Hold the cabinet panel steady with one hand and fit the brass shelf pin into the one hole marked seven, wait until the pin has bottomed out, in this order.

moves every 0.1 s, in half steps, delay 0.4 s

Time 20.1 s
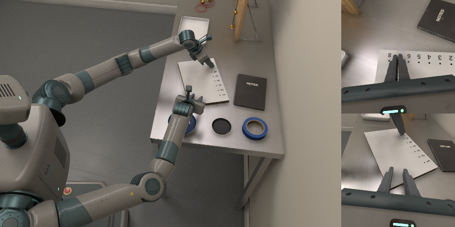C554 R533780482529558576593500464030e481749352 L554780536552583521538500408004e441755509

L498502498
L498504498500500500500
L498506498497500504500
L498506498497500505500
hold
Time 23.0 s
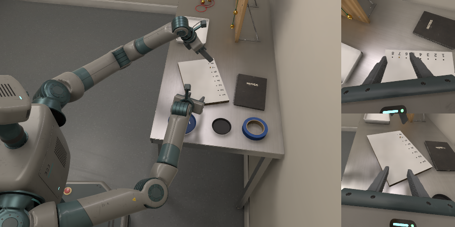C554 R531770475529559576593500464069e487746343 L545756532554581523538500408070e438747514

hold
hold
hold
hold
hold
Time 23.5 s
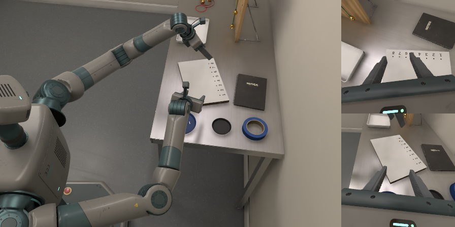C554 R529763471529559575593500464069e489744340 L545754532554581522538500408070e438746514

hold
hold
hold
hold
hold
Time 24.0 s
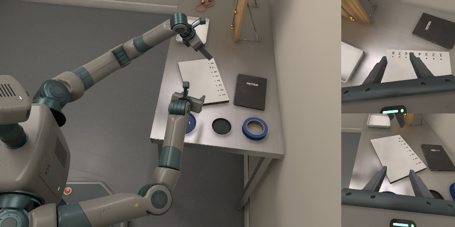C554 R529763471529559575593500464069e489744340 L545754532554581522538500408070e438746514

hold
hold
hold
hold
hold
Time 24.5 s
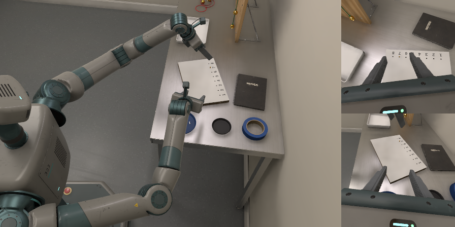C554 R529763471529559575593500464069e489744340 L545754532554581522538500408070e438746514

hold
hold
hold
hold
hold
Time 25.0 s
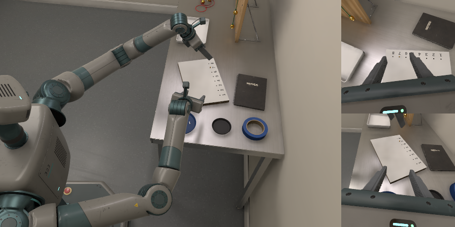C554 R529763471529559575593500464069e489744340 L545754532554581522538500408070e438746514

done
